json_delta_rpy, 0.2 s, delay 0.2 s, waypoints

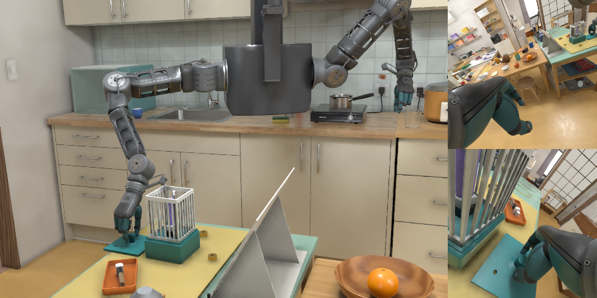R 442 -512 42, -1 0 -100, 88 -47 0, 22, tips 15 21 124, 15 73 126, 6 44 74, -10 40 66. L -17 546 332, -2 -17 -98, -99 17 0, 23, tips 15 -20 124, 15 -73 125, 7 -43 74, -10 -40 66. Base. Camera 1837 -311 644, -97 7 -23, 8 100 -3

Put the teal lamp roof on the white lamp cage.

{"right": {"position": {"x": 0.9, "y": -0.3, "z": -4.8}, "rotation": {"roll": 0.0, "pitch": -0.1, "yaw": 0.0}, "thumb": {"thumb_x": 0.0, "thumb_y": -0.2, "thumb_z": 0.5}, "index": {"index_x": -0.1, "index_y": 0.1, "index_z": 0.0}, "middle": {"middle_x": -0.3, "middle_y": -0.2, "middle_z": -0.3}, "ring": {"ring_x": -0.1, "ring_y": 0.7, "ring_z": -1.2}}, "left": {"position": {"x": 0.7, "y": 0.1, "z": -0.7}, "rotation": {"roll": -0.8, "pitch": 0.1, "yaw": -0.5}, "thumb": {"thumb_x": -0.4, "thumb_y": 0.2, "thumb_z": 0.0}, "index": {"index_x": -0.1, "index_y": -0.1, "index_z": -0.5}, "middle": {"middle_x": 0.0, "middle_y": 0.2, "middle_z": -0.4}, "ring": {"ring_x": -0.5, "ring_y": 0.2, "ring_z": -0.3}}, "base": {"forward": -0.1, "left": -0.3, "turn_left": 0.0}}
